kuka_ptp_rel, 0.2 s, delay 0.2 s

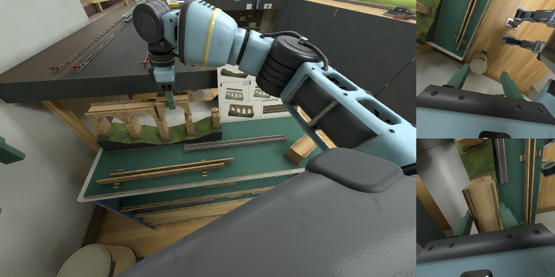R joints 123 16 -82 66 91 -100 -21, 608 -99 197, 1 0 -100, -95 31 -1, 56. L joints -22 137 86 119 -53 96 -13, 357 167 319, 0 1 -100, -100 0 0, 70. Torso joints 397. Base. Head -26 50. Camera 187 -33 476, 58 -28 -77, -43 -90 0

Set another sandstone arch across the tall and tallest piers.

R: PTP_REL {A1 -0.33, A2 -0.49, A3 -0.10, A4 -0.48, A5 -0.27, A6 0.32, A7 -0.04}
R: GRIP(47.9)
